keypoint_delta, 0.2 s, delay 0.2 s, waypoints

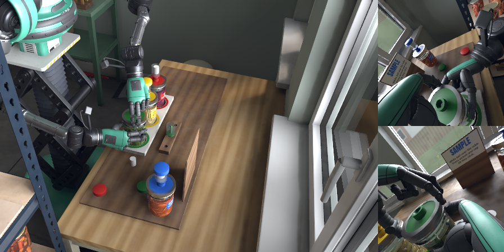R -147 878 985, 47 31 83, 87 0 -49, 74, tips 16 3 125, 24 92 126, 6 92 126, -10 42 56, -22 42 51. L -145 819 991, 1 100 1, -24 0 97, 83, tips 14 1 125, 24 -97 125, 6 -97 125, -10 -42 57, -22 -41 51. Base. Camera 963, 5 65 75, 100 -7 0

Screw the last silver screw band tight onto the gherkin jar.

R502499500511501493486501508t502535496i499481500m500484498r500500500l500500500 L502500502535500486465500511t501466499i499519501m500516500r500500500l501501501 B500500500
